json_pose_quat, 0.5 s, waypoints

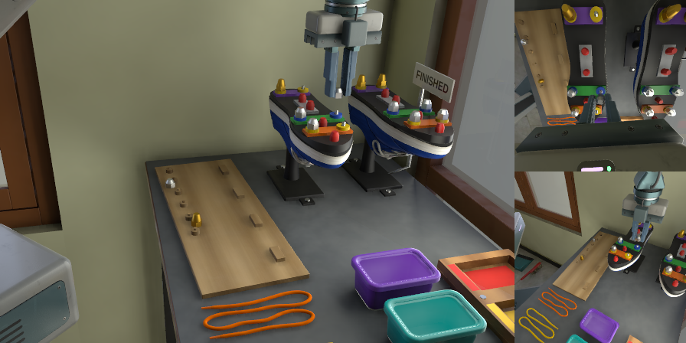R 650 -204 983, 1 -1 -100, 80 -60 1, 17. Base. Camera -107 -527 1229, 76 47 -44, 54 -84 3
{"arm": {"position": [0.650, -0.204, 0.983], "rotation": [0.007, 0.895, 0.446, 0.001], "gripper": 0.017}, "base": [0.000, 0.000, 0.000]}

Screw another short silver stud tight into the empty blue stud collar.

{"arm": {"position": [0.651, -0.205, 0.970], "gripper": 0.000}}
